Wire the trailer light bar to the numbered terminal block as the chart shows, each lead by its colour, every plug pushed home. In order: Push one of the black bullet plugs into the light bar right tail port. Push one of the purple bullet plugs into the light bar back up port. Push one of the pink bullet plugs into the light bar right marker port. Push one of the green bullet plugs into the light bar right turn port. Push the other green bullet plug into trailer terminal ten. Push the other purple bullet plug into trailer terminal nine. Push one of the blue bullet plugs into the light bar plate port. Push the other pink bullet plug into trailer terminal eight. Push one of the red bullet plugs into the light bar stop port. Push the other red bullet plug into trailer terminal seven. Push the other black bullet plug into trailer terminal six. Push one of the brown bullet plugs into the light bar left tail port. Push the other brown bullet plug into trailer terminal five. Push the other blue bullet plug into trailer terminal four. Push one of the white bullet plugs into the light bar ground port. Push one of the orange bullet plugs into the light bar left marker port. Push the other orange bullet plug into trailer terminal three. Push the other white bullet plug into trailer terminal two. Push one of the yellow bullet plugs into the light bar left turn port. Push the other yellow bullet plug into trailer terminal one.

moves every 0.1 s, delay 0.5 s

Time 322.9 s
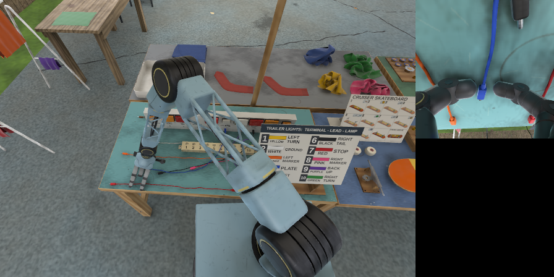C557 R409765371466594501486496401022t500476657i530625657m500522660r470623658e481595361 E498557

Rt500503501m500495500
Rt500503501m500495500
Rt500503501m500495500
Rt500503501m500495500
Rt500503501m500495500
Rt500503501m500495500
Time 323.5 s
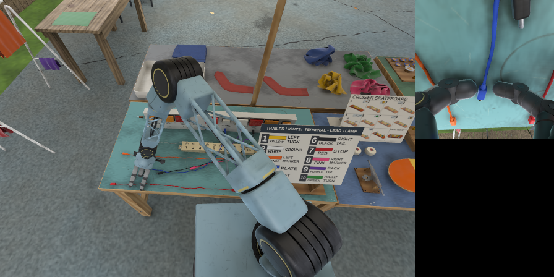C557 R409765371466594501486496401020t500477657i530625656m500520660r470623658e481595361 E498557

Rt500503501m500495500
R500503498t500503501m500499500
Rt500501500i500498502m500496498r500501499
Rt500504497i500493506m500491494r500498502
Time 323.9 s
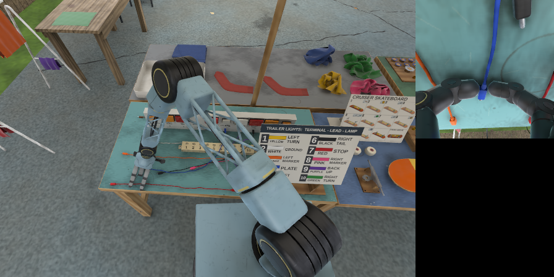C557 R409765371466594501486496401010t500481657i530625656m500514660r470623658e481595361 E498557

Rt500507496m500485491r500494505
R500503499t500508496i500493506r500491507
Rt500509496i500493506m500485491r500491507
Ri500493506m500485491r500494505
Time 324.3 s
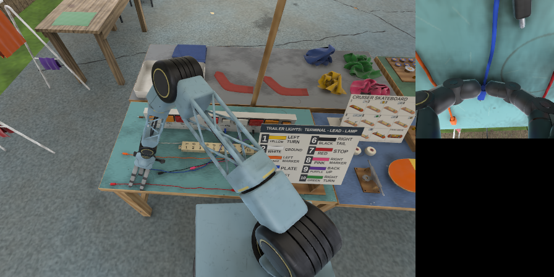C557 R408765371466594501486496401005t500483658i530625656m500511660r470623658e481595361 E498557

Ri500492506r500497502
hold
R500497500500500500500r500498501
R501487500501500501500i500492506r500497502
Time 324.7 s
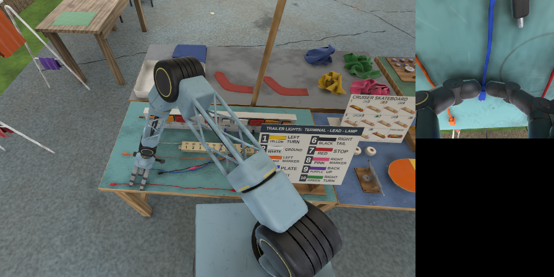C557 R408765371466594500486495401005t500483657i530623658m500511660r470614666e482596362 E498557

R504473500i500492506r500497502
R509456496502498500500t500508496i500492505m500487493r500496502
R516446495502496498500t500505497i500492505m500492495r500498501
R522442494502495497500t500504498i500492505m500493497r500498501
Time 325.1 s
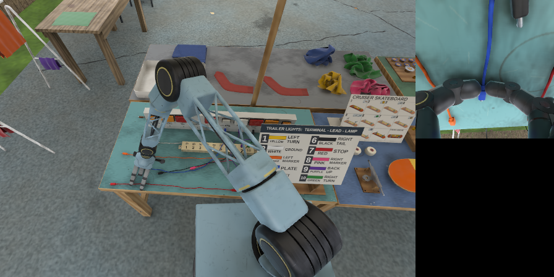C557 R408765370466594499486494401004t500483657i530622659m500511660r470609670e482596363 E498557

R524442493501494496500t500505497i500492505m500492495r500497501
R524441493501494495500t500506497i500492505m500490495
R525441494500494495500t500507496i500492504m500489493r500497501
R525441495500493496500t500508495i500492504m500487492r500496502
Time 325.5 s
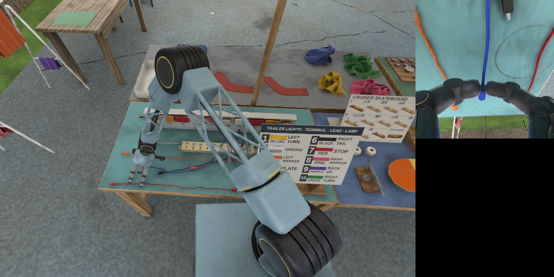C557 R411753370465594501488496401004t500483658i530611667m500510660r470604672e485587361 E498557

R526442496499493497500t500509495i500494503m500486492r500495502
R526442498499493498500m500485491
R527442499498494498500t500510495m500484491r500497501
R526443500498494499500
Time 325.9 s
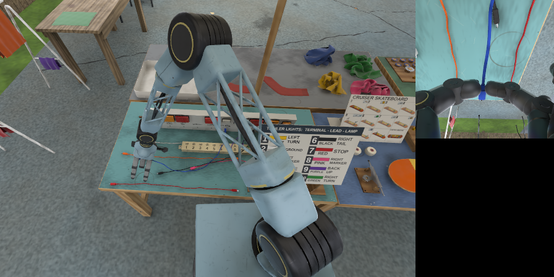C557 R420729367470595501495499400004t500483658i530602673m500510660r470601674e497566358 E498557

R525444502497495501500
R522444508498496503500
R517447516498497504500
R500464530499498504500
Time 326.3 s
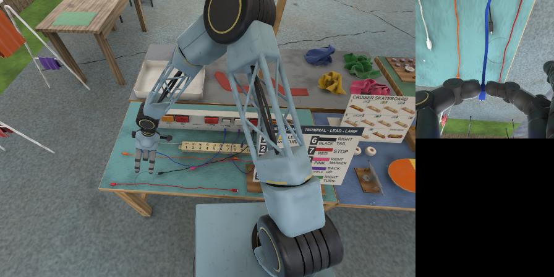C557 R430706365473596499504500400004t500483658i530595676m500510660r470596676e518551358 E498557

R482486542498498504500
R467511544497498503500
R461527536497498503500m500486491r500499500
R461540520t500510494m500484490
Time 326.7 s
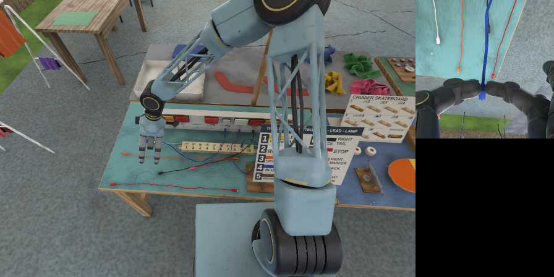C557 R439684367472596496510498401004t500483658i530595676m500510661r470595676e541542355 E498557

R461546507
R463551498
R465552494
R469553492
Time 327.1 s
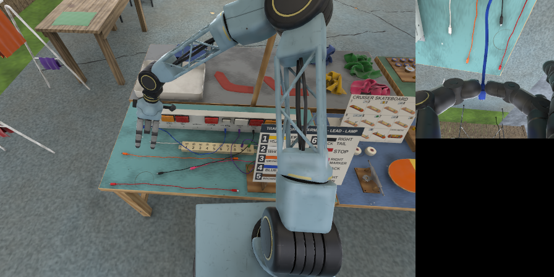C557 R432681382468594492513496401004t500483658i530595676m500510661r470595676e549549361 E498557

R471554492
R473556492
R475558493
R478558493
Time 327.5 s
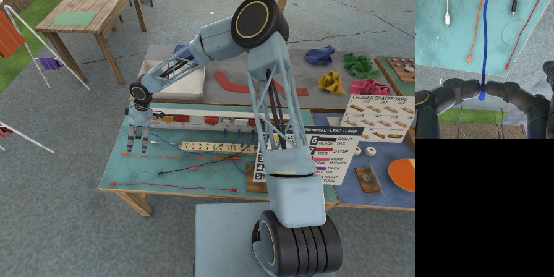C557 R417699385467594490514495401004t500483658i530595676m500510661r470594676e535566371 E498557

R480559493
R480559493
R481559493
R485555494
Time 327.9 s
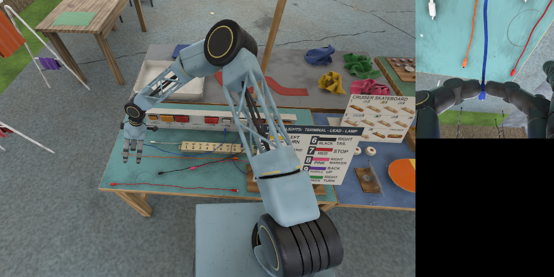C557 R405722381467594490514495401004t500483658i530595676m500510661r470594676e518580374 E498557

R489549495
R493538498
R495526498
R498517499
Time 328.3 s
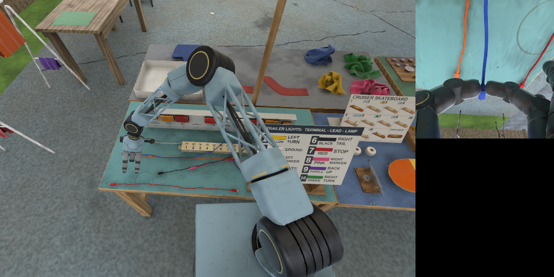C557 R397745379467594490514495401004t500483658i530595676m500510661r470594676e504598375 E498557

hold
R500512498
hold
R500510498
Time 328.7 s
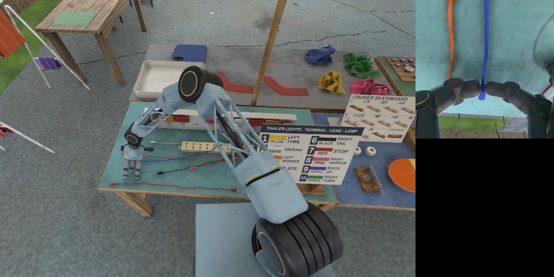C557 R392762378467594489514494401004t500483658i530600673m500510661r470594676e496614375 E498557

Rt500505497i500496502m500492495
Rt500501500i500500501m500499500
Rt500499500i500499500m500501500
Ri500497501
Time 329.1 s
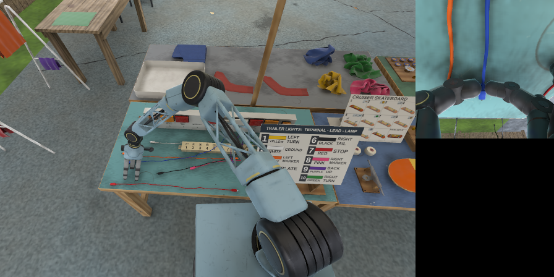C557 R391763378468594486514490402004t500483658i530603672m500510661r470594676e498620376 E498557

Rt500498500i500494503m500502500
Rt500498500i500497502m500502500r500502499
Rt500495500i500498502m500506500r500504498
Rt500493499i500504498m500510499r500514493
Ri500505497m500509499r500522488
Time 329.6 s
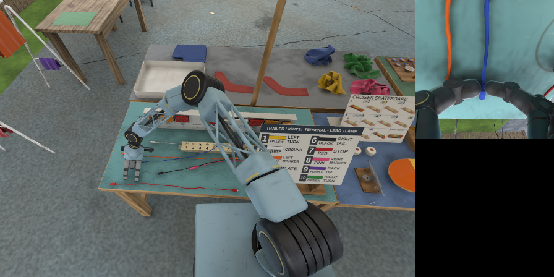C557 R391764377468594486514490401004t500483658i530609669m500510661r470594676e498620376 E498557

Rt500496500i500506495r500520488
Rt500497501i500507495r500514490
Rt500497502i500506495r500509492
Rt500496502i500505496r500507495
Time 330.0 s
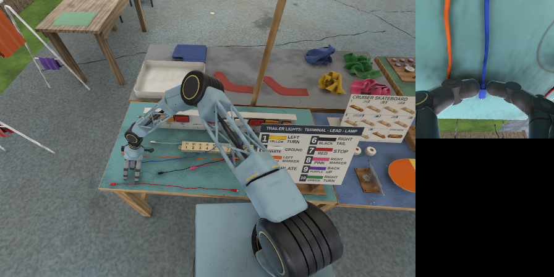C557 R391764377468594487514491401009t500480658i530611667m500513661r470595675e497619375 E498557

Rt500496503i500506494
Rt500496503
Rr500501499
Rt500496504i500498501
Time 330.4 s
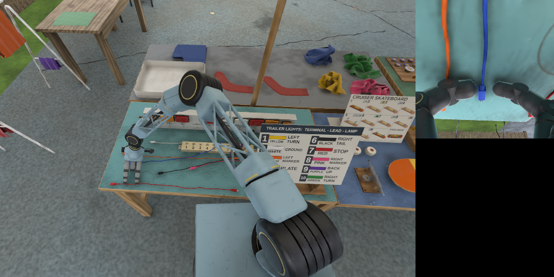C557 R391765377467594489514493401021t500477656i530621660m500522660r470618663e496618375 E498557

R500500501t500495504i500496504
R501488501i500497503
R505475501
R524467500500498500500t500499501i500500499
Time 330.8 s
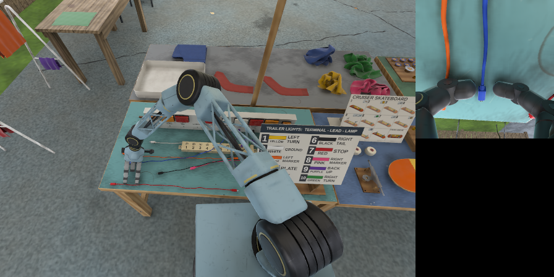C557 R391765377467594491514495401022t500476656i530628654m500522660r470624657e494616374 E498557

R547470498499495500500t500503498
R565480498499492500500t500504498i500501499
R572488497499491500500i500503497
R573493495499490499500i500503497
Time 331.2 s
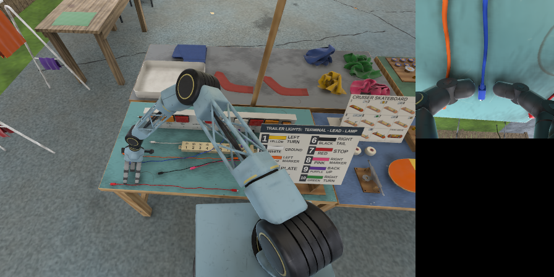C557 R392764377467594491514496401025t500473659i530625657m500522660r470624657e494615373 E498557

R574493495499490499500i500504496
R575493495499491499500i500503497
R575493496499493500500i500503497
R574493495i500503497
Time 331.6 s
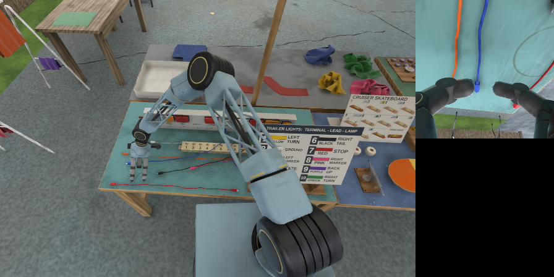C557 R407753377467594490519496402025t500474659i530621660m500522660r470624657e507601377 E498557

R574494495
R574493495i500503497
R573494495
R567494496i500503497
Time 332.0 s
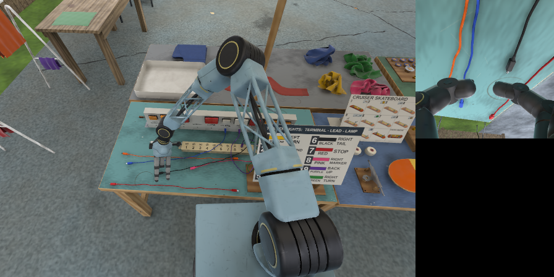C557 R436750375469594486531496405023t500475658i530621660m500522660r470624657e530594382 E498557

R557495496i500503497
R535497497i500503497
Ri500503497
hold
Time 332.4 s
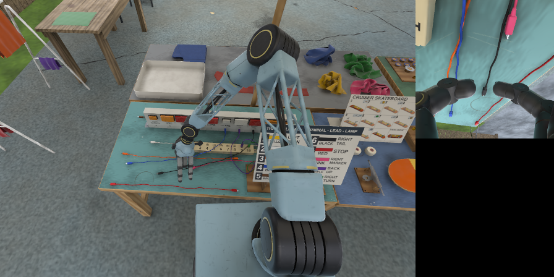C557 R465747373469594484534496406023t500475658i530619662m500522660r470624657e552586382 E498557

R498500501500500499500i500505496
Ri500506495
hold
R498504499500500498500i500505496
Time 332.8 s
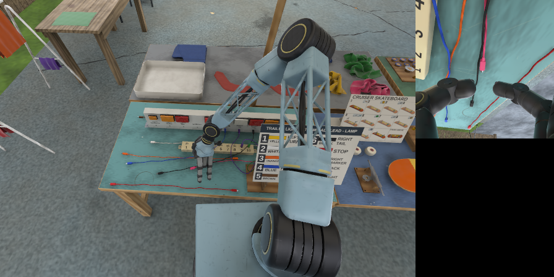C557 R487745372468594484535496406023t500475658i530617664m500522660r470624657e571582379 E498557

R493510498502501494500i500505496e459493502
R488515496503502491500i500505496e435488501
R485517496504502490500i500503497e426489499
R487517496504502490500e427494496
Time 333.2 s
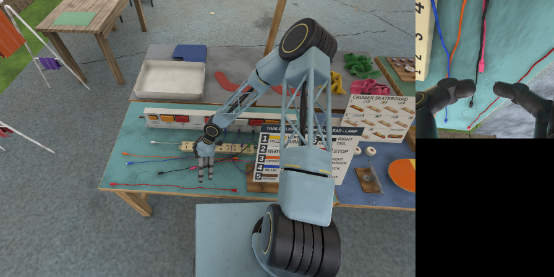C557 R488744372469594484535495406023t500475658i530618663m500522660r470624657e571582379 E498557

R488518496504501490500e430499494
R486518495505501489500e435503493
R487521496504501490500e447511495
R493525498503501494500e463518499
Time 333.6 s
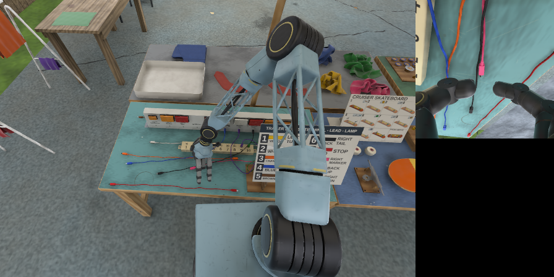C557 R486748371475596486533495406023t500475658i530622659m500522660r470624657e558580379 E498557

R501524497501499498500e475517500
R504513491501496500500e482507498
R505504484500493500500e484498495
R506499481500491500500e489496495
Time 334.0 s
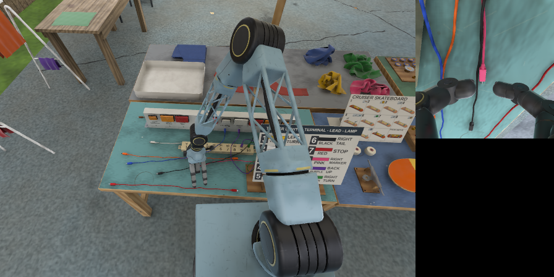C557 R481756369488599491531495405023t500475658i530624657m500522660r470624657e533580378 E498557

R507500483500491500500e495498498
R507500482500491500500
R507500482500492500500
R507500481500492499500
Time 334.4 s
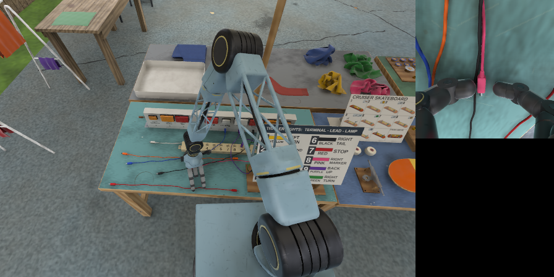C557 R480764367493600494532496405023t500475658i530624657m500522660r470624657e521585377 E498557

R505495486500493500500
R502486494500497500500e493483491
R502479503499500502500e483472483
R506482506496498505500e475471480
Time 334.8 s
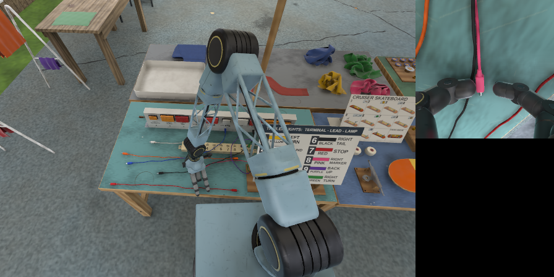C557 R483764360494600493543496410023t500475658i530624657m500522660r470624657e519584376 E498557

R510487507494496508500e468476478
R513489509492495510500e470483481
R514486511491494512500e484488488
R516486509490493512500e501494498
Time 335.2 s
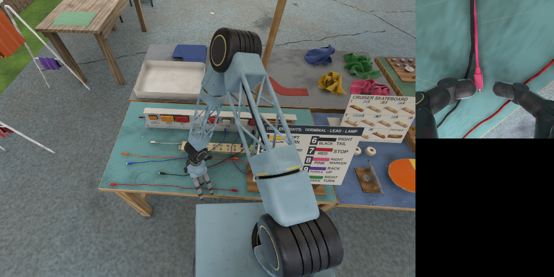C557 R485762355494600493551497414023t500475658i530624657m500522660r470624657e520583376 E498557

R512491507e506498501
Re503500501
hold
R499501499500500500500
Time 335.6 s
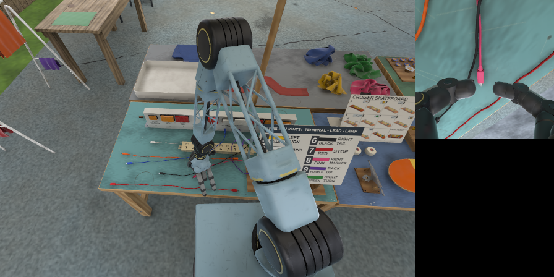C557 R487755358485598486554496416023t500475658i530624657m500522660r470624657e511572368 E498557

hold
hold
R491502499501507498500
R478506498503518494500
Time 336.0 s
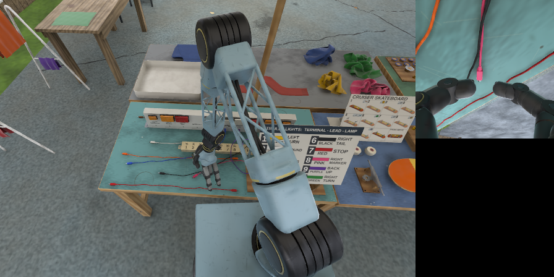C557 R491751360476594476560495420023t500475658i530624657m500522660r470624657e511571368 E498557

R474508497503521492500
R478507497503518493500
R483505498502514495500e504505504
R486504499502513496500e492503498
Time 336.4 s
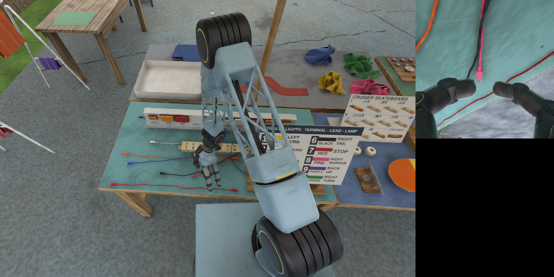C557 R491752360476594476560495420023t500475658i530624657m500522660r470624657e511571368 E498557

R484504499502513496500
R478506497502516494500
R475507498503518493500e444502472
R482515499503515495500e450511477
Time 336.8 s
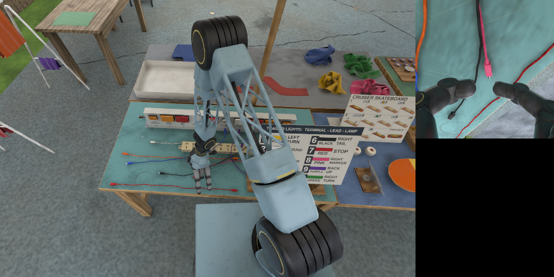C557 R483754360480597485539494408023t500475658i530624657m500522660r470624657e510572368 E498557

R492525499e459523486
R501525506501502499500e481524499
R506514515e507514511
R509503522e527505519
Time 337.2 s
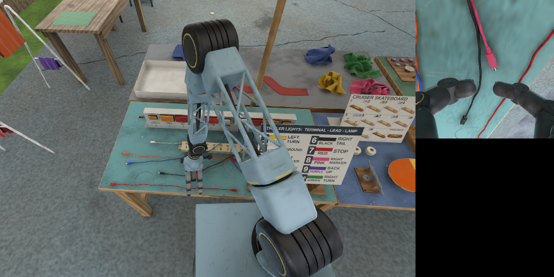C557 R477756359484598491520494402023t500475658i530624657m500522660r470624657e501573365 E498557

R510501524e537504523
R509501524e541505524
R509501524t500498502e546506526
R507493517e541499518
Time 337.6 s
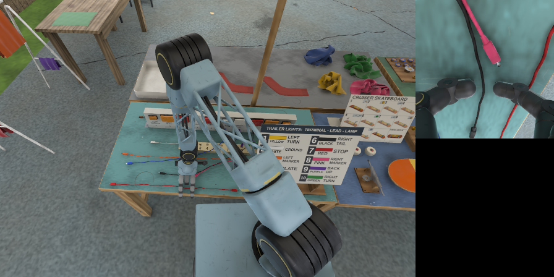C557 R472765359488599495506495400023t500475658i530624657m500522660r470624657e487581360 E498557

R503480508t500497502e534486508
R503475499499496502500t500498501e536482506
R508481491498490503500t500499500e544490511
R514490491498486504500t500501499e558503518
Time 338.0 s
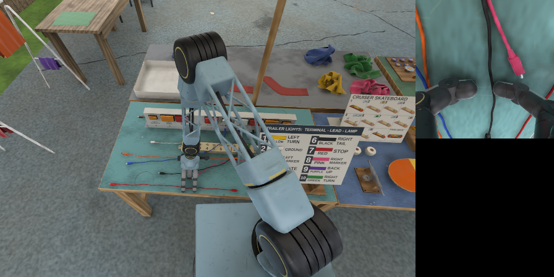C557 R475765368488599495506496400021t500477657i530624657m500522660r470624657e499582367 E498557

R514494493497484505500e568510521
R514494492497484506500e572514519
R513493492497484506500e573517516
R514494492497484506500e572520512
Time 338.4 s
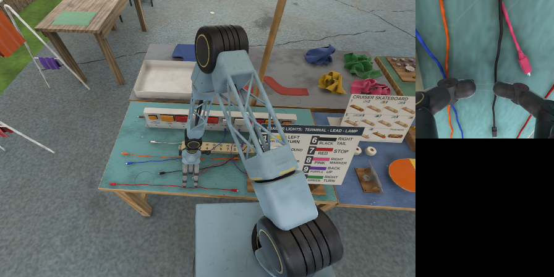C557 R477759371487599495508496400023t500475658i530624657m500522660r470624657e512578372 E498557

R514493492497484506500e569522508
R515493490497483506500e570525505
R516491490497481507500e571527501
R516492491496481507500e565527499
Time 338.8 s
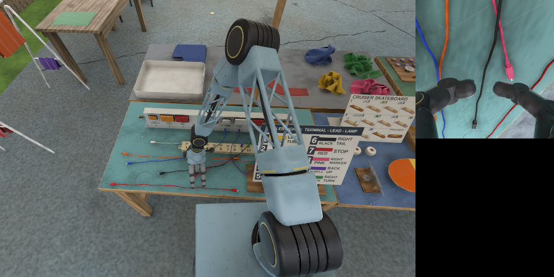C557 R482756368483598488529494404023t500476658i530624657m500522660r470624657e535580378 E498557

R511495494497487505500e542519498
Re518510499
hold
hold
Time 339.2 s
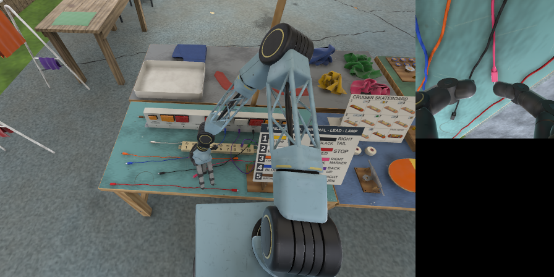C557 R487752364479596481551494414023t500476658i530624657m500522660r470624657e562587382 E498557

hold
hold
hold
hold
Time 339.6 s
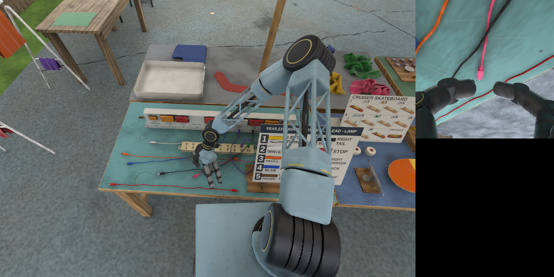C557 R491751362477594474566495425023t500476658i530624657m500522660r470624657e579595381 E498557

R501501500
hold
hold
hold
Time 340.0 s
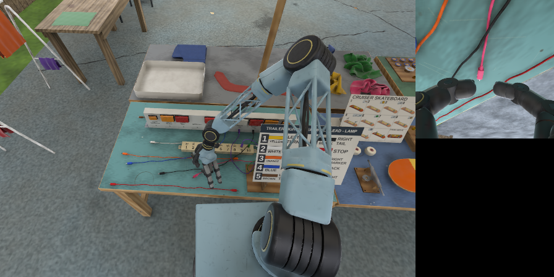C557 R491751362477594473566495425023t500476658i530624657m500522660r470624657e579595381 E498557

R498511498
R496523497501499500500
R494531497
R494529497
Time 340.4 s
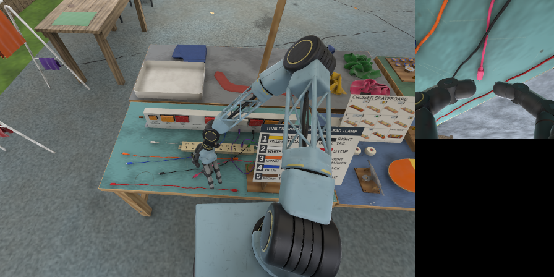C557 R491751362477594473566495425023t500476658i530624657m500522660r470624657e580595381 E498557

R494521496
R495514495
R496506497
hold
Rt500499501
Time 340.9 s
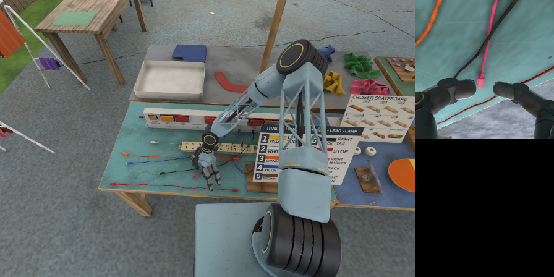C557 R490758361477594474567495426023t500476658i530624657m500522660r470624657e575600383 E498557

hold
hold
R500501500t500499501
R499502499
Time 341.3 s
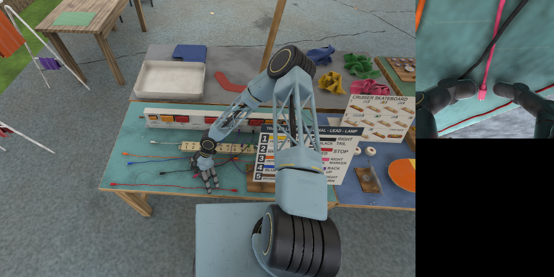C557 R488765360477594474566496425022t500476657i530625657m500522660r470624657e570605385 E498557

Rt500499502
hold
R499503499
hold
Rt500502501m500497500
